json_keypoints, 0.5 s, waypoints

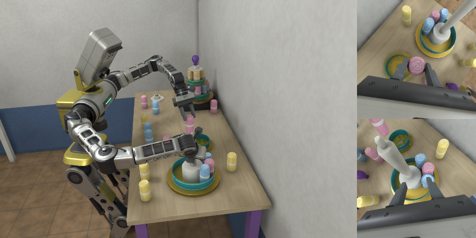R 563 -209 976, 11 64 -76, 99 -17 0, 51. L 505 79 1017, 31 -39 -87, -78 -62 0, 44. Base. Camera 651 -1176 1707, -14 86 -48, 99 14 -5
{"right": {"points": [549.8, -285.0, 1067.8, 527.6, -202.7, 976.1, 597.5, -214.6, 975.9]}, "left": {"points": [468.2, 125.7, 1120.8, 480.0, 58.9, 1016.8, 530.1, 98.6, 1016.6]}, "base": [0.0, 0.0, 0.000]}

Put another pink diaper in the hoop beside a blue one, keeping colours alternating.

{"right": {"points": [550.1, -285.4, 1067.8, 527.8, -203.1, 976.3, 597.7, -215.0, 976.0]}, "left": {"points": [531.0, -20.8, 1130.0, 544.4, -86.9, 1026.2, 592.1, -48.9, 1026.0]}}
